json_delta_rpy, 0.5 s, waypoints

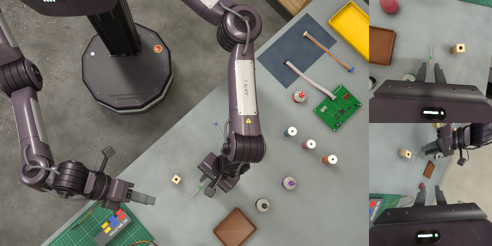R 683 178 194, 36 77 -53, -2 58 82, 24. L 655 349 56, 29 -31 -91, -73 -69 0, 20. Camera 607 281 994, -15 1 -99, 8 100 0

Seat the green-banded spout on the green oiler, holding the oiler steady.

{"right": {"position": {"x": 0.4, "y": 0.1, "z": -0.3}}, "left": {"position": {"x": 13.4, "y": -14.7, "z": -42.5}, "rotation": {"roll": -0.1, "pitch": -0.1, "yaw": -0.4}}}
